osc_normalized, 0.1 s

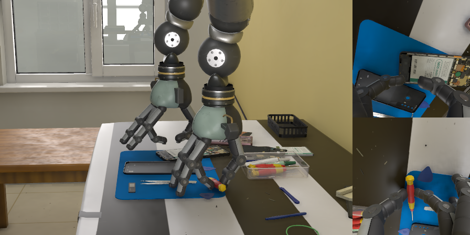R 437 -142 719, 0 0 -100, -97 -23 0, 7, tips 0 -14 145, 23 78 145, 0 11 146, -23 77 146. L 361 62 736, 0 0 -100, 94 33 0, 20, tips 0 20 129, 23 -103 129, 0 -18 130, -23 -102 130. Base. Camera 307 -1061 1051, 6 97 -22, 100 -6 0

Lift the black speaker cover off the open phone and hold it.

[0.000, 0.000, 0.000, 0.000, 0.000, 0.000, 1.00, 0.000, 0.000, 0.000, 0.000, 0.000, 0.000, 0.000, 0.000, 0.000, 0.000, 0.000, 0.000, -0.022, -0.008, -0.008, 0.000, 0.000, 0.000, 0.68, 0.000, 0.000, 0.000, 0.000, 0.000, 0.000, 0.000, 0.000, 0.000, 0.000, 0.000, 0.000, 0.000, 0.000, 0.000]
